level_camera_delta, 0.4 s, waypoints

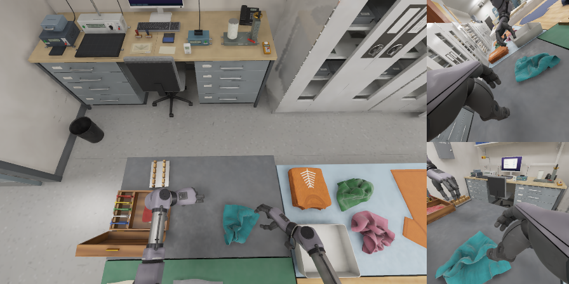R 230 898 -9, -60 79 -8, -25 -8 97, 52, tips 15 13 125, 24 80 125, 5 81 126, -11 40 66, -27 37 59. L -96 900 74, 24 97 4, -96 24 -16, 57, tips 15 -11 124, 24 -83 125, 5 -83 125, -11 -40 66, -27 -38 60. Base. Camera 1865, 0 91 41, 100 0 0

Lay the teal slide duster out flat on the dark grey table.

R467500507500500500499t500500500i500500500r500500500l500500500 L500500500500500500501t500500500i500500500m500500500r500500500l500500500 B493470498
